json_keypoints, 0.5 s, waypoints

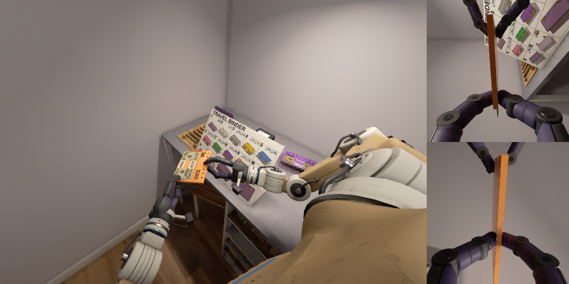R 400 -300 233, 84 54 0, 4 -6 100, 0, tips 0 -7 145, 0 7 146. L 410 -184 230, 65 -76 -7, -11 1 -99, 0, tips 0 5 144, 0 -7 145. Base. Head -40 39. Camera 79 -59 669, 59 -50 -63, -65 -76 0
{"right": {"points": [299.1, -364.7, 233.1, 399.7, -299.2, 223.1, 400.4, -300.4, 243.1], "thumb": [0.0, -7.1, 144.7], "index": [0.0, 7.2, 145.9]}, "left": {"points": [331.6, -93.0, 239.1, 408.5, -183.8, 220.5, 410.6, -183.9, 240.3], "thumb": [0.0, 5.1, 144.4], "index": [0.0, -6.7, 145.3]}, "base": [0.0, 0.0, 0.000], "head": [-0.701, 0.681]}

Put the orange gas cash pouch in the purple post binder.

{"right": {"points": [299.1, -365.0, 233.4, 399.5, -299.3, 218.3, 400.6, -301.1, 248.3], "thumb": [0.0, -16.0, 144.5], "index": [0.0, 15.8, 145.7]}, "left": {"points": [331.8, -92.6, 239.3, 408.7, -183.3, 220.4, 410.8, -183.4, 240.7], "thumb": [0.0, -22.1, 124.8], "index": [0.0, 33.6, 113.2]}, "base": [-0.1, 0.1, 0.000], "head": [-0.699, 0.681]}
